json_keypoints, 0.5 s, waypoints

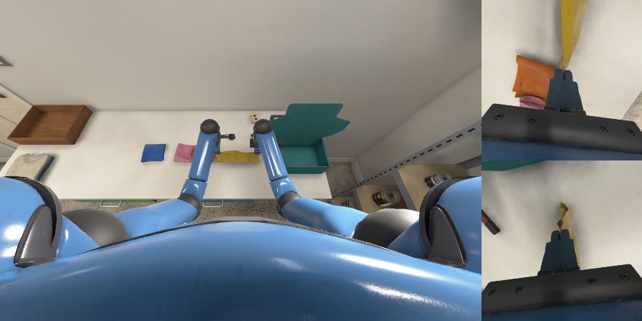R 530 -90 122, 8 1 -100, -100 0 -8, 2. L 530 126 123, 8 0 -100, -100 2 -8, 2. Base. Head 0 63. Camera 94 0 872, 45 0 -89, 0 -100 0
{"right": {"points": [520.6, -90.5, 241.9, 540.9, -89.8, 123.1, 519.0, -89.8, 121.4]}, "left": {"points": [519.8, 126.0, 242.8, 518.6, 126.5, 122.3, 540.5, 126.1, 124.1]}, "base": [0.0, 0.0, 0.000], "head": [0.000, 1.098]}

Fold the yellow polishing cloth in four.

{"right": {"points": [465.6, -90.3, 206.9, 500.2, -89.8, 91.6, 480.7, -89.8, 87.4]}, "left": {"points": [465.4, 127.4, 206.9, 481.0, 127.2, 87.5, 500.5, 126.8, 91.7]}, "base": [-0.1, -0.2, 0.000]}
